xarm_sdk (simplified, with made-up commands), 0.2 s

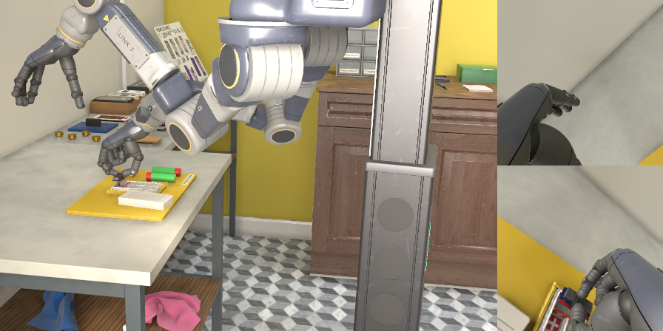R 514 -165 37, 0 0 -100, 99 12 0, 1, tips 18 34 106, 19 56 108, 6 45 63, -10 42 56, -22 41 51. L 571 -5 238, 0 0 -100, -100 0 0, 96, tips 15 12 123, 21 -106 124, 4 -106 125, -13 -107 122, -28 -104 102. Base. Camera -172 1125 489, 27 -92 -28, -96 -29 2
right.set_servo_cartesian([514.4, -165.1, 36.8, 179.9, -0.2, 96.9])
right.set_gripper_position(11)
right.move_thumb(18.1, 34.4, 106.0)
right.move_index(18.5, 56.2, 108.0)
right.move_middle(6.5, 45.1, 62.6)
right.move_ring(-9.6, 41.8, 56.2)
right.move_little(-21.8, 41.0, 51.2)
left.set_servo_cartesian([570.7, -5.2, 238.3, 179.9, 0.1, -90.0])
left.set_gripper_position(850)
left.move_thumb(15.1, 12.0, 123.1)
left.move_index(21.1, -105.7, 124.2)
left.move_middle(4.0, -106.2, 125.3)
left.move_ring(-12.5, -106.9, 121.5)
left.move_little(-28.1, -104.4, 102.2)
base.move(0.0, 0.0, 0.0)

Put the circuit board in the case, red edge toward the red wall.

right.set_servo_cartesian([514.9, -167.9, 29.0, 179.8, -0.1, 97.7])
right.set_gripper_position(0)
right.move_thumb(18.7, 40.8, 102.9)
right.move_index(19.6, 49.1, 103.8)
right.move_middle(6.5, 44.5, 63.0)
right.move_ring(-10.6, 42.8, 55.2)
right.move_little(-21.7, 41.9, 51.2)
left.set_servo_cartesian([571.2, -4.7, 238.0, 179.8, 0.1, -90.0])
base.move(-0.3, 0.2, 0.0)
